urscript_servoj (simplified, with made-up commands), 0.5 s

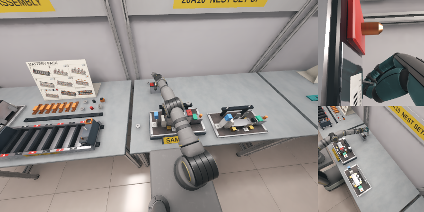R joints -12 78 -13 35 -15 -2 -15, 807 90 83, 63 -35 -69, 71 62 34, 0, tips 13 33 104, 17 44 104, 4 45 105. Torso joints 576. Base. Head -6 53. Camera 15 152 690, 60 -6 -80, -10 -100 0
servoj([-0.2151, 1.3593, -0.2188, 0.6079, -0.2548, -0.0317, -0.2687])
rq_move(255)
set_thumb([0.013, 0.033, 0.104])
set_index([0.017, 0.044, 0.104])
set_middle([0.004, 0.045, 0.105])
set_torso([0.576])
set_base([0.000, 0.000, 0.0000])
set_head([-0.0986, 0.9201])

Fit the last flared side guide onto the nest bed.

servoj([-0.2189, 0.9710, -0.2080, 1.0307, -0.2862, -0.0688, -0.2878])
set_thumb([0.014, 0.049, 0.097])
set_index([0.017, 0.034, 0.099])
set_middle([0.004, 0.040, 0.103])
set_base([0.000, 0.000, -0.0001])
